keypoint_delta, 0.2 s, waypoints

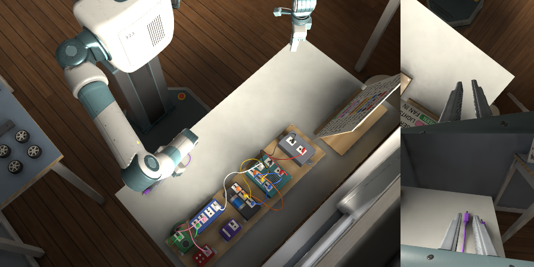R -317 1554 430, -63 57 -52, -64 0 77, 26. L 275 1377 952, 0 100 0, 4 0 100, 21. Base. Camera 1589, -7 92 39, 100 7 0

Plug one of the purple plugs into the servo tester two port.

R487514492503500497502500496 L500500500 B500500500
